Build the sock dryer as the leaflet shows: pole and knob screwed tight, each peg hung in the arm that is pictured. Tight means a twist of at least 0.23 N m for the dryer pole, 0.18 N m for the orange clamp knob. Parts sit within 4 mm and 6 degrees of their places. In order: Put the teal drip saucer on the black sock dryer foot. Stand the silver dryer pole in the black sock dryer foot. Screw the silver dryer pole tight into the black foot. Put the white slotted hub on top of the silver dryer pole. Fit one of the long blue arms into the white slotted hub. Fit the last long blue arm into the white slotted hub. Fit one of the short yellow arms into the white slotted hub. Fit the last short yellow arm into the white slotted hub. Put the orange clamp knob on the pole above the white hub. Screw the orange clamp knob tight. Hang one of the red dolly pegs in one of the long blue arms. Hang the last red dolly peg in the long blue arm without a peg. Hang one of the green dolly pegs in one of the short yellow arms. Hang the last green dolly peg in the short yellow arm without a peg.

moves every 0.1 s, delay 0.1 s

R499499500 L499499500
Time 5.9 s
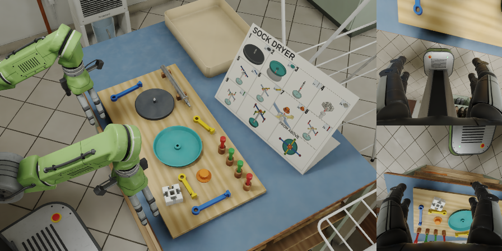C553 R462742373500600500438500578126t518426647i518574647m482574647r482426647e390707367 L417742453500600500562500421126t518574647i518426647m482426647r482574647e345706446

B504500495
B515500483
B530500467
B540500456
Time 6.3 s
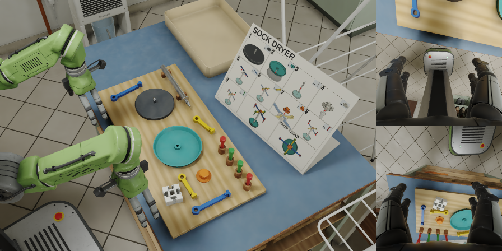C553 R464741370501600500442500581126t518426647i518574647m482574647r482426647e393706368 L423741452501600500558500419126t518574647i518426647m482426647r482574647e353706449

B544500452
R504502503 B541500455
B532500466
B517500481
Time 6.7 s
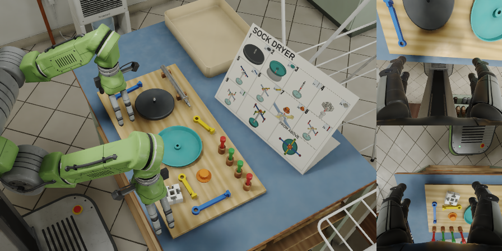C553 R475742367499600500451500587126t518426647i518574647m482574647r482426647e401706371 L444742453499600500548500412126t518574647i518426647m482426647r482574647e369706456

hold
hold
hold
hold
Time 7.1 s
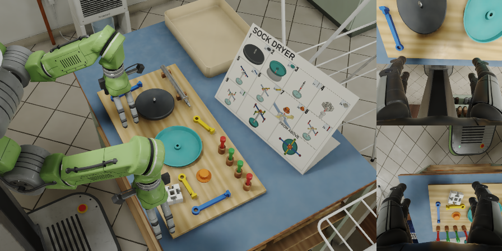C553 R474741364500600500453500588126t518426647i518574647m482574647r482426647e403706372 L445741451500600500547500411126t518574647i518426647m482426647r482574647e374706458

hold
L504502503
hold
hold
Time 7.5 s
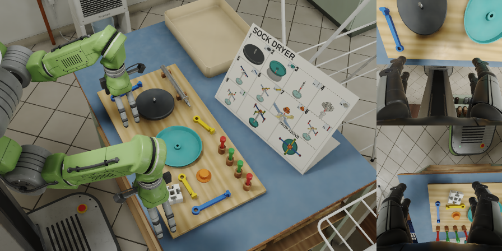C553 R476742365500600500453500588126t518426647i518574647m482574647r482426647e404706372 L447742452500600500547500412126t518574647i518426647m482426647r482574647e374706458

hold
hold
L510505495500504500500t500496500i500504500m500504500r500496500
L524513490500509500500t500490500i500510500m500510500r500490500e521501496
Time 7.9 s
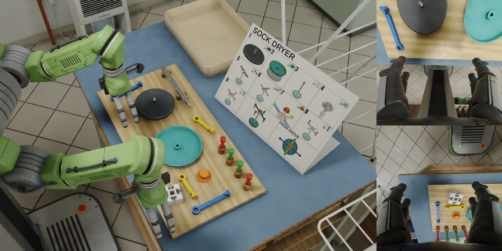C553 R475741364500600500453500588126t518426647i518574647m482574647r482426647e404706372 L447742451500600500545500411126t518573647i518427647m482427647r482573647e376707458

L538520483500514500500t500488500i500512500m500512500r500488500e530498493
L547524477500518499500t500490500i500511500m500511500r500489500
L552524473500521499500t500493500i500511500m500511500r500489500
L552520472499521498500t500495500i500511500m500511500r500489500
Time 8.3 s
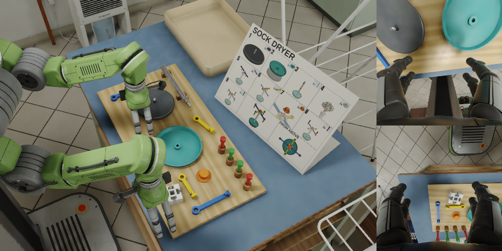C553 R475742365500600500453500588126t518426647i518574647m482574647r482426647e404707372 L466752443498600501522501402102t518559647i518442647m482442647r482558647e392706454

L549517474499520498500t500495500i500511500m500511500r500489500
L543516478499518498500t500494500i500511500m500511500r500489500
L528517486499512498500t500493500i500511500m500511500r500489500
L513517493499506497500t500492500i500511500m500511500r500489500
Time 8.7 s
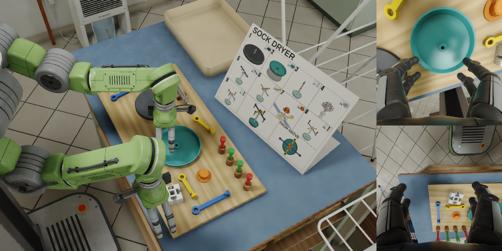C553 R475742364500600500453500588126t518426647i518574647m482574647r482426647e403707372 L482758434498600501499501400084t518553647i518453647m482453647r482547647e406701449

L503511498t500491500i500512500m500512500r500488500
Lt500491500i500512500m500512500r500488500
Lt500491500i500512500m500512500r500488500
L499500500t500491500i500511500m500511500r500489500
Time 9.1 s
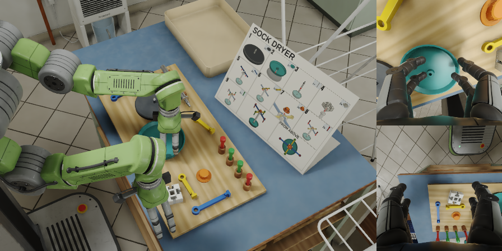C553 R475742365500600500453500588126t518426647i518574647m482574647r482426647e403706372 L484762433500600500496500400059t518542647i518467647m482467647r482533647e409701448

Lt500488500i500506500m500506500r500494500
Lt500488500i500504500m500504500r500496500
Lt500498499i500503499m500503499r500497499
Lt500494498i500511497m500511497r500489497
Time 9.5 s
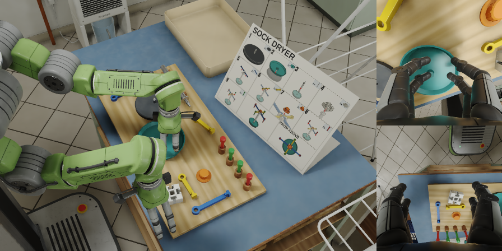C553 R475742364500600500453500588126t518426647i518574647m482574647r482426647e404706372 L485763433500600500496500400037t518529647i518476647m482476647r482524647e408701448

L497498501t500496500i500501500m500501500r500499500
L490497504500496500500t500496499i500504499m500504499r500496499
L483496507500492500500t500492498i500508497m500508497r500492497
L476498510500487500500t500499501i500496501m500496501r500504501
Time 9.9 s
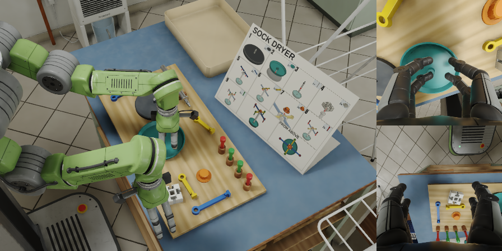C553 R475742364500600500453500588126t518426647i518574647m482574647r482426647e403706372 L482762434500600500500500400028t518525646i518481646m482481646r482519646e407702449

L472500510500484500500
L476503509500486501500
L483503507500490501500t500501500
L491503504
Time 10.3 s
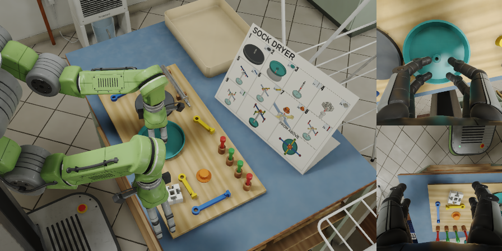C553 R475742365500600500453500588126t518426647i518574647m482574647r482426647e404706372 L473762438501600500519500402031t518524647i518477647m482477647r482523647e397708451

hold
L499500500
hold
hold
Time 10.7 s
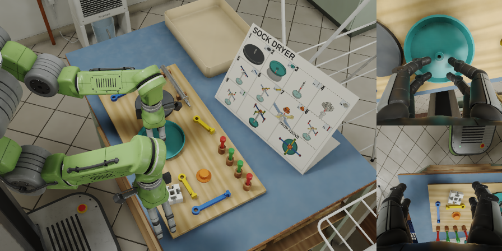C553 R475742364500600500453500588126t518426647i518574647m482574647r482426647e404706372 L472763438500600500522500402032t518524647i518476647m482476647r482524647e396709452

hold
L498499501
L498499501
L498499501
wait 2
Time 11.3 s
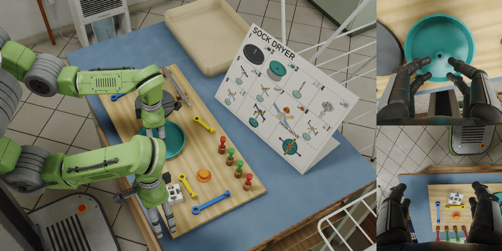C553 R475742364500600500453500588126t518426647i518574647m482574647r482426647e404706372 L471763438500600500521500402032t518524647i518476647m482476647r482524647e396709452

L499506500
L499513500
L499516500
L499514501
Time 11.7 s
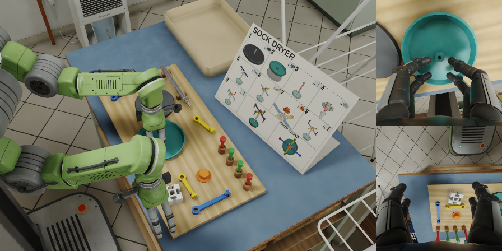C553 R475742364500600500453500588126t518426647i518574647m482574647r482426647e404706372 L471767438500600500521500402032t518524647i518476647m482476647r482524647e396710452

L499509500500499499500
hold
hold
hold
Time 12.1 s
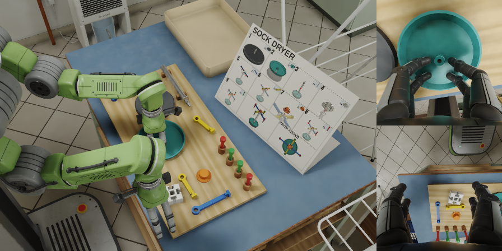C553 R475742364500600500453500588126t518426647i518574647m482574647r482426647e404706372 L472769438501600500522500403032t518524647i518476647m482476647r482523646e395710452

Lt500497500i500503500m500503500r500498500
Lt500492500i500505500m500508500r500495500
Li500505500m500507500
Li500505500r500495500
L498501501t500496500i500505500m500505500r500495500
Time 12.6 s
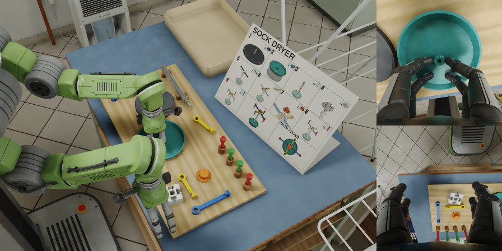C553 R475742364500600500453500588126t518426647i518574647m482574647r482426647e404706372 L472769438501600500522500403021t518517647i518480647m482482647r482520646e395710452

Lt500500499i500505500r500495500
Lt500497499i500503499m500503499r500498499
Lt500494497i500507497m500506497r500494497
Lt500490496i500511495m500510495r500490495
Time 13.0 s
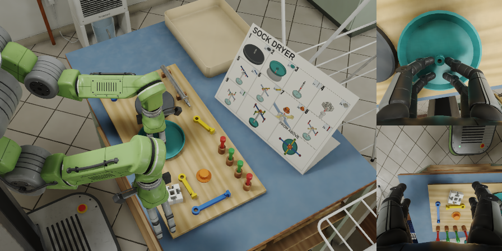C553 R475742364500600500453500588126t518426647i518574647m482574647r482426647e404706372 L472769438501600500522500403018t518517646i518483646m482487645r482514645e395711452

Li500511495m500509496
Lt500491497i500511496r500494498
hold
Lr500498500
hold
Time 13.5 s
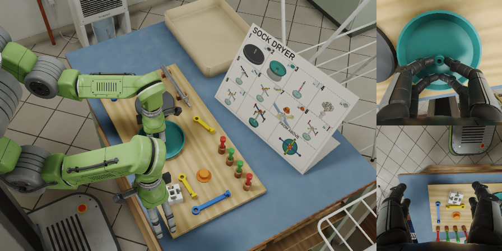C553 R475742364500600500453500588126t518426647i518574647m482574647r482426647e404706372 L472769438501600500522500403016t518516646i518484646m482493642r482507643e395711452

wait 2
L499489500
L499478501
L504473503500497500500
L508477506500493500500
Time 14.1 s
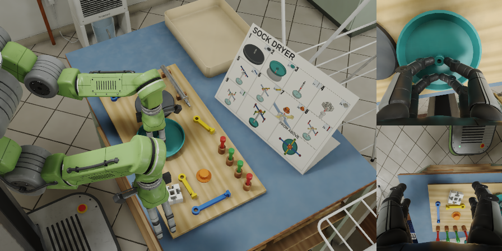C553 R475742364500600500453500588126t518426647i518574647m482574647r482426647e404706372 L471765438501600500522500403016t518515646i518483646m482493642r482507643e395710452

L517485512500486500500
L525493518500480501500
L530492520500475501500
L529489520500474500500
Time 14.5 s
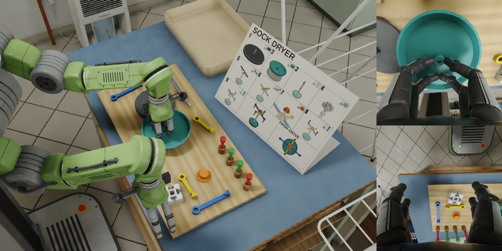C553 R475742364500600500453500588126t518426647i518574647m482574647r482426647e404706372 L478759443500600500540500408016t518515646i518483646m482493642r482507643e402705453

L522489516500479499500
L514492511500485499500
L506495506501492499500
hold
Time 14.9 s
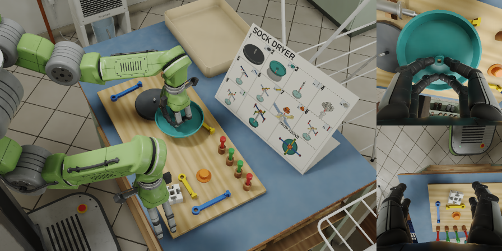C553 R475742365500600500453500588126t518426647i518574647m482574647r482426647e403706372 L489756450499600500567500426016t518515646i518483646m482493642r482507643e412699455

hold
hold
L490500509
L480501520499500499500
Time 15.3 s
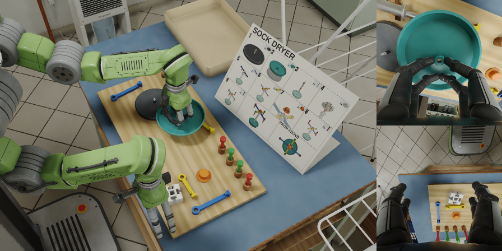C553 R475742364500600500453500588126t518426647i518574647m482574647r482426647e403706372 L489755450500600500568500426016t518515646i518483646m482493642r482507643e412699455

L468503533
L461503542
L458503544
L462503539499500500500e469514513
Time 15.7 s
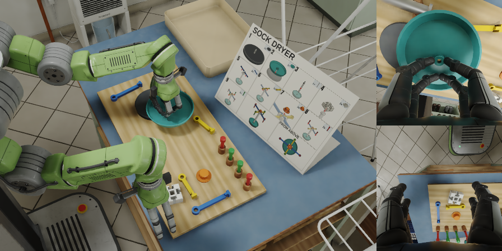C553 R475742364500600500453500588126t518426647i518574647m482574647r482426647e403706372 L478756462501600499568499426016t518515646i518483646m482493642r482507643e401706461

L473502529e478510509
L483502519e488505506
L492501509e496501502
L496500503e499500501
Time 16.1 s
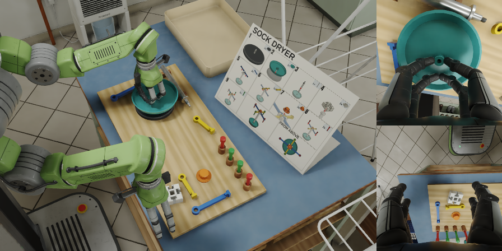C553 R475742365500600500453500588126t518426647i518574647m482574647r482426647e404706372 L466757475502600498568497426016t518515646i518483646m482493642r482507643e390710465

Le501499500
hold
hold
L499501500501500500500
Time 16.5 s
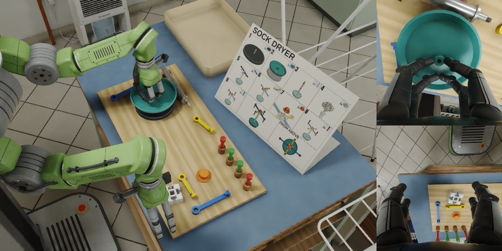C553 R475742365500600500453500588126t518426647i518574647m482574647r482426647e404706372 L466758475501600498568498426016t518515646i518483646m482493642r482507643e390710465

L499504500501500501500
L499505499
L499505500
L499505500
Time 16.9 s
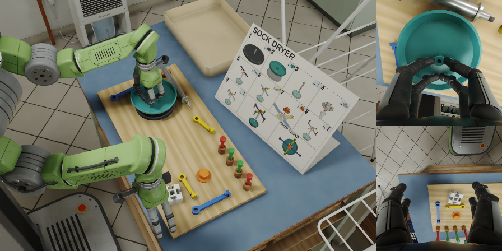C553 R475742365500600500453500588126t518426647i518574647m482574647r482426647e404706372 L466759475500600499568500426016t518515646i518483646m482493642r482507643e390711465

L499504500
L499504500
L499504500
L499505500
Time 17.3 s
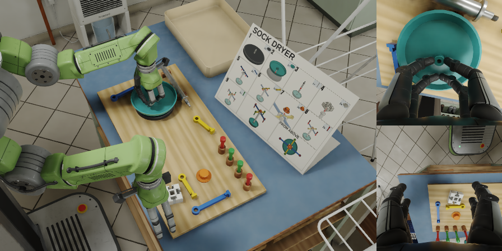C553 R475742365500600500453500588126t518426647i518574647m482574647r482426647e404706372 L466762475500600499568500426016t518515646i518483646m482493642r482507643e390712465

L499505500
L499504500500500499500
L499504500
L498505500
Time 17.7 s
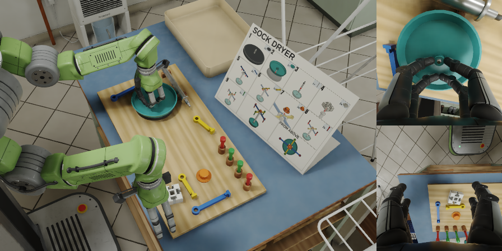C553 R475742365500600500453500588126t518426647i518574647m482574647r482426647e404706372 L466764475500600499568499426016t518515646i518483646m482493642r482507643e390712465

L499504500
L499502500
hold
hold
Lt500496499i500506499m500501500r500499500
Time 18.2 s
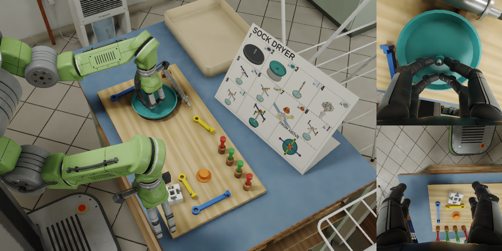C553 R475742365500600500453500588126t518426647i518574647m482574647r482426647e404706372 L466765475501600499568499426018t518517646i518483646m482493643r482507643e390713465

Lt500501500i500501500m500501500r500499500
Li500499500m500499500r500501500
Lt500502500i500498500m500498500r500502500
Lt500502500i500497500m500497500r500503500
Lt500503500i500497500m500497500r500503500
Lt500504500i500496500m500497500r500503500
hold
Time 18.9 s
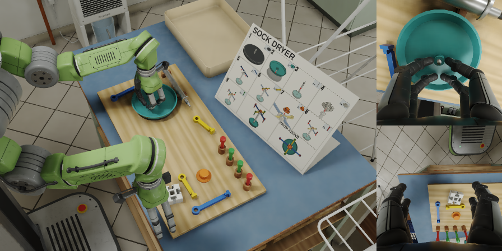C553 R475742365500600500453500588126t518426647i518574647m482574647r482426647e404706372 L466765475501600499568499426021t518518646i518481645m482490643r482510643e389713465

Lt500503500i500496501
hold
L499500500500493500500i500497501
L501500499500479501500
L503499498500465501500t500499500i500497501
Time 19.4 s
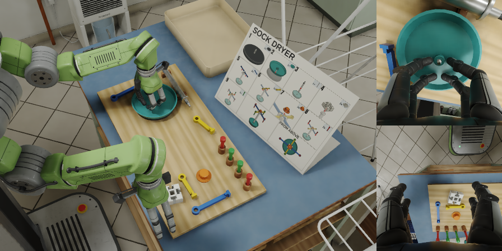C553 R475742364500600500453500588126t518426647i518574647m482574647r482426647e404706372 L466765475501600499573499431026t518522646i518479645m482489643r482512643e390713465

L505500497500454501500t500498500i500497501
L505500496500456500500
L504500493500466500500
L501500489500480500500
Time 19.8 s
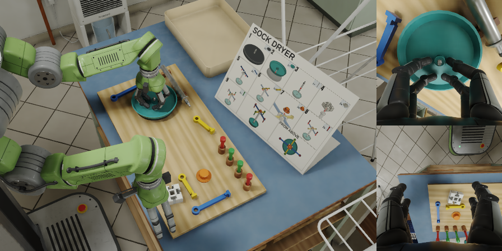C553 R475742365500600500453500588126t518426647i518574647m482574647r482426647e404706372 L468765474500600500598500478026t518520646i518478646m482489643r482512643e392713464

L499500483i500499501
L498500481500498500500
L498500482i500500501
L499500484
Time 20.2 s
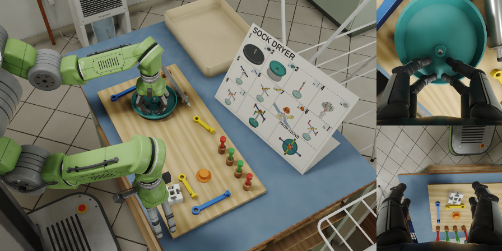C553 R475742365500600500453500588126t518426647i518574647m482574647r482426647e404706372 L468765467499600500600501496026t518520646i518477646m482489643r482512643e392714462

L499500485
L498500482i500501500
L498500481
L498500483
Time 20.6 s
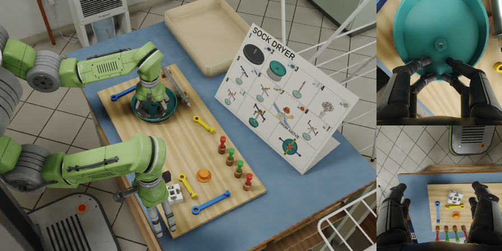C553 R475742365500600500453500588126t518426647i518574647m482574647r482426647e404706372 L468765462499600500600501496026t518520646i518477647m482489642r482512643e392714460

hold
Li500501499
hold
Lm500499501r500501501
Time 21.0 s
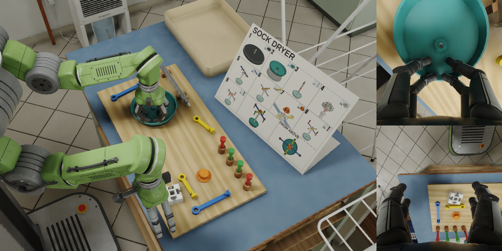C553 R475742365500600500453500588126t518426647i518574647m482574647r482426647e404706372 L468765459499600500600501496025t518520646i518478646m482489642r482511643e392714459

L499494498t500503501i500498501m500490503r500509503
L499483502t500504501i500498501m500486504r500513504
L500475508500494499500m500483505r500515504
L502475514500483499500i500499500m500490502r500508501
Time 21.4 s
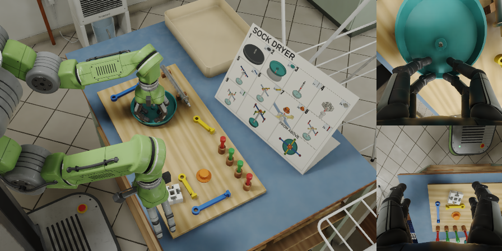C553 R475742365500600500453500588126t518426647i518574647m482574647r482426647e403706372 L468762459499600500600501496029t518522646i518477646m482483645r482518645e392713459

L504481518500468500500m500498500r500502500
L506488520500454500500m500502499r500499499
L507494520500445500500
L508497520501442500500r500499500
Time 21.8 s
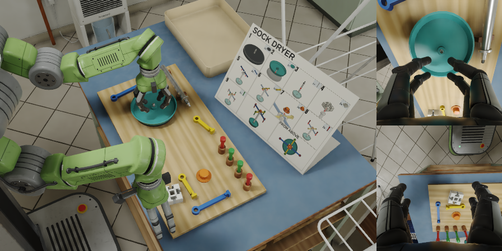C553 R475742364500600500453500588126t518426647i518574647m482574647r482426647e404706372 L470754467500600500588500547031t518524647i518477646m482475646r482525646e396711463

L508499520501442500500m500501500
L508501521500443500500
L508502525500442499500
L509503531500442499500
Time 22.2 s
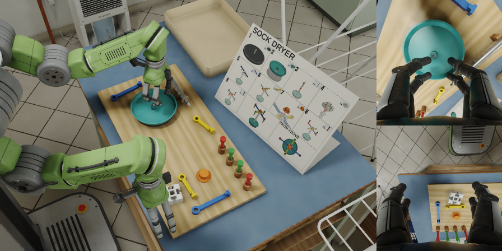C553 R475742364500600500453500588126t518426647i518574647m482574647r482426647e403706372 L474755476500600500524500597031t518524647i518476646m482476646r482524647e401711466

L509503533501442499500
L508502532500442500500
L507500528500442500500
L507499524500443499500
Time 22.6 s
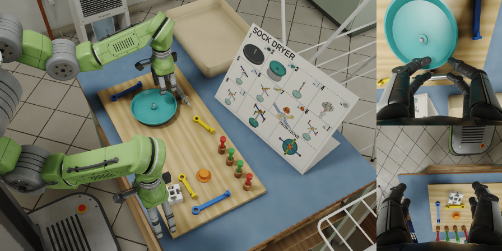C553 R475742365500600500453500588126t518426647i518574647m482574647r482426647e403706372 L478756488500600500453500588031t518524647i518476646m482476646r482524647e404710471

L506499521501443499500
L505499519501442499500
L505501518500443500500
L505504517500444500500
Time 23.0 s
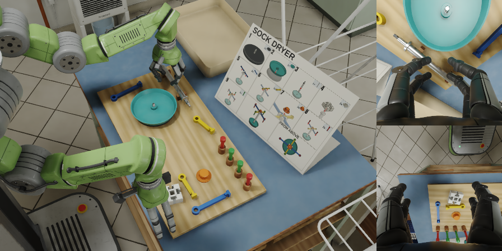C553 R475742365500600500453500588126t518426647i518574647m482574647r482426647e403706372 L481756497500600500403500525031t518524647i518476646m482476646r482524647e408708475

L504507514500453500500
L502511509501467499500
L500510505501482499500
L499506501500493499500
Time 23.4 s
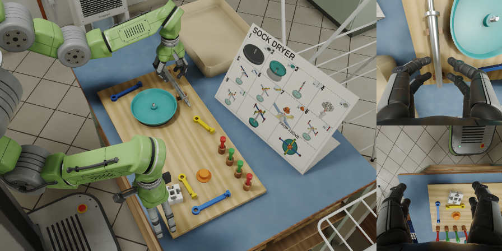C553 R475742365500600500453500588126t518426647i518574647m482574647r482426647e403706372 L483759503499600500408499460031t518524647i518476646m482476646r482524647e411705478

hold
hold
L498499500500500500500
hold
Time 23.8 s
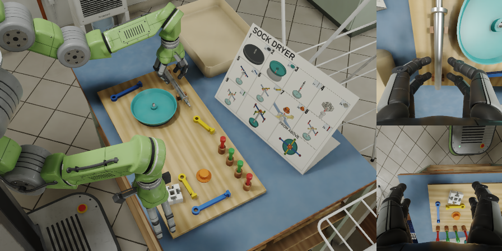C553 R475742365500600500453500588126t518426647i518574647m482574647r482426647e403706372 L483761503500600500411500454031t518524647i518476646m482476646r482524647e411706478

hold
L499506502
L500512504500499499500
L499515504
L499513501
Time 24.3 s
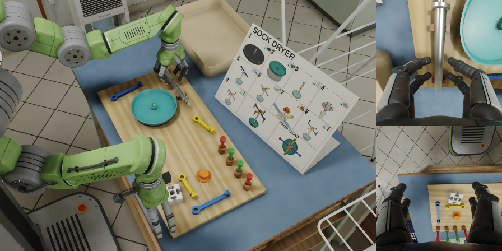C553 R475742365500600500453500588126t518426647i518574647m482574647r482426647e403706372 L484765504500600500412500453031t518524647i518476646m482476646r482524647e410706479

L499508500
hold
hold
hold
Lt500495500i500505500m500504500r500495500
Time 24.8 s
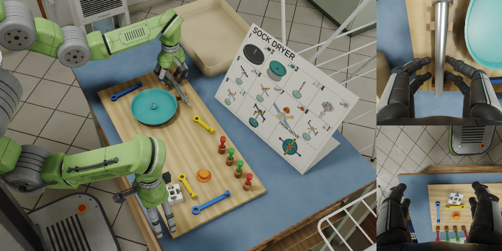C553 R475742365500600500453500588126t518426647i518574647m482574647r482426647e403706372 L484767504500600500412500453031t518524647i518476646m482476646r482524647e410706479

hold
Lt500495500m500504500r500495500
Lt500495500i500505500m500504500r500495500
Lt500495500i500505500m500504500r500495500
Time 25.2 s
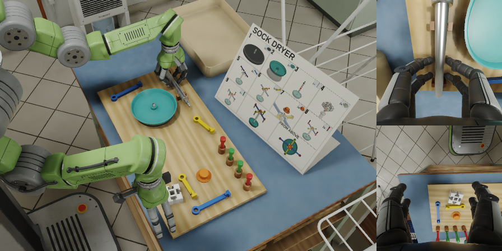C553 R475742365500600500453500588126t518426647i518574647m482574647r482426647e403706372 L484767504500600500412500453020t518518647i518482646m482480646r482519647e410706479

Lt500499500i500505500m500504500r500495500
Lt500501500i500501500m500504500r500495500
Lt500498499i500502499m500501500r500498499
Lt500489496i500513495m500512496r500487495
Lt500481492i500525488m500524489r500475488
